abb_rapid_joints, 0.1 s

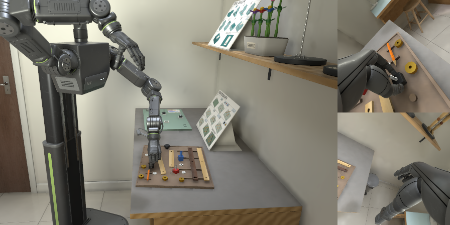R joints -1 122 23 116 -74 62 -140, 453 -307 529, 0 0 -100, 100 0 0, 81, tips 13 -10 103, 18 89 104, 3 90 105, -11 90 102, -24 88 86. L joints 53 18 -96 81 53 -32 6, 446 -63 26, 0 0 -100, -38 93 0, 11, tips 13 -22 104, 13 -55 105, 6 -36 62, -8 -34 55, -18 -33 50. Torso joints 864. Base. Camera 856 -1144 657, -28 91 -30, 95 30 3
T_ROB_R: MoveAbsJ [-1.4,122.4,23.2,116.3,-74.4,62.4,-140.5], vmax, fine, tool0;
T_ROB_R: g_MoveTo 80.6;
T_ROB_R: Set_thumb [12.5,-10.4,103.3];
T_ROB_R: Set_index [17.8,89.0,104.3];
T_ROB_R: Set_middle [3.3,89.6,105.3];
T_ROB_R: Set_ring [-10.5,89.9,102.2];
T_ROB_R: Set_little [-23.7,87.8,85.8];
T_ROB_L: MoveAbsJ [53.4,18.0,-96.2,80.9,52.5,-32.0,5.8], vmax, fine, tool0;
T_ROB_L: g_MoveTo 11.0;
T_ROB_L: Set_thumb [12.6,-21.8,104.3];
T_ROB_L: Set_index [12.7,-54.8,105.3];
T_ROB_L: Set_middle [5.7,-36.1,62.0];
T_ROB_L: Set_ring [-8.2,-33.8,55.1];
T_ROB_L: Set_little [-17.6,-32.6,49.9];
Set_torso [863.9];
Set_base [0.0,0.0,0.0];

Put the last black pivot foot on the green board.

T_ROB_L: MoveAbsJ [53.6,18.2,-96.1,81.3,52.5,-32.3,6.0], vmax, fine, tool0;
T_ROB_L: g_MoveTo 0.0;
T_ROB_L: Set_thumb [13.6,-33.6,101.6];
T_ROB_L: Set_index [14.5,-43.3,101.6];
T_ROB_L: Set_middle [5.7,-36.1,59.5];
T_ROB_L: Set_ring [-8.2,-33.4,53.0];
T_ROB_L: Set_little [-17.1,-32.6,48.0];
Set_base [0.0,0.1,0.0];
